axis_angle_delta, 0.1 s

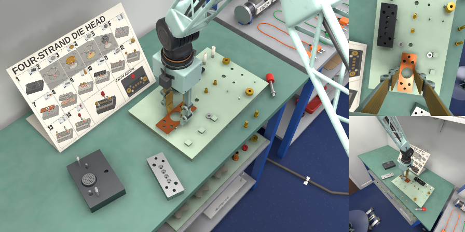R 825 -195 50, 0 0 -100, -100 -3 0, 53. Camera 294 377 1041, 42 -44 -79, -72 -69 0

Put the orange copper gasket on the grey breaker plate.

position: 0.0 0.1 0.4; gripper: 4.3
